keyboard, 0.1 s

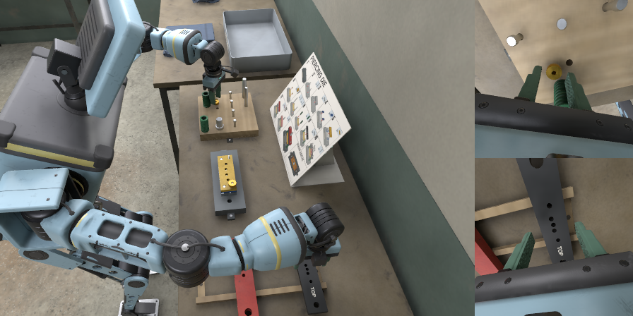R 188 869 393, 0 100 0, 99 0 11, 66. L -99 870 1114, 0 100 0, -40 0 -92, 39. Base. Camera 1757, -1 75 67, 100 1 0

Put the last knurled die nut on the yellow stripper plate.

L> f6 q1
